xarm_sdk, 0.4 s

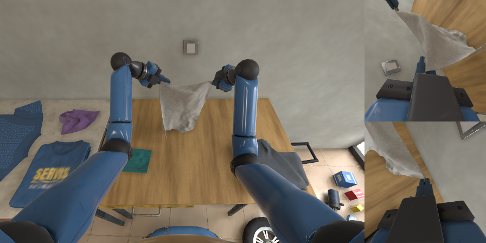R 715 -156 1174, 64 26 -72, 77 -29 57, 2. L 721 74 1174, 37 -65 -66, -33 57 -75, 6. Base. Head 0 52. Camera 106 0 1656, 62 0 -79, 0 -100 0
right.set_servo_cartesian([715.0, -156.4, 1174.1, 141.5, -22.8, 86.2])
right.set_gripper_position(15)
left.set_servo_cartesian([721.0, 73.5, 1174.1, -131.5, -0.4, -150.4])
left.set_gripper_position(58)
base.move(0.0, 0.0, 0.0)
head.move(-0.1, 51.7)

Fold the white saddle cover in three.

right.set_servo_cartesian([714.7, -156.3, 1174.4, 141.4, -22.7, 86.3])
right.set_gripper_position(3)
left.set_servo_cartesian([720.9, 73.6, 1174.2, -131.5, -0.4, -150.4])
left.set_gripper_position(23)
base.move(-0.1, 0.0, 0.0)
head.move(-0.2, 51.7)
